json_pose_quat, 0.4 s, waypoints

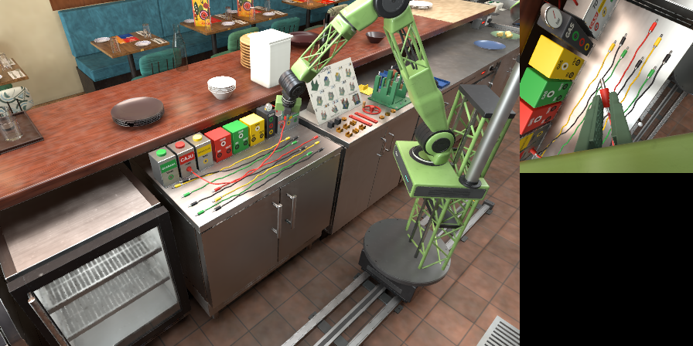R 756 -30 1089, 10 -39 -91, -99 0 -11, 12. Base. Camera 756 1445 1913, 6 -79 -61, -100 -7 -1
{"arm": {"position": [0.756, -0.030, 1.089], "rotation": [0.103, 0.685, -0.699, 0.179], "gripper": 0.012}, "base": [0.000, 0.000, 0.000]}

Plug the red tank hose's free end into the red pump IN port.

{"arm": {"position": [0.823, 0.096, 1.053], "rotation": [0.091, 0.783, -0.588, 0.180], "gripper": 0.000}}
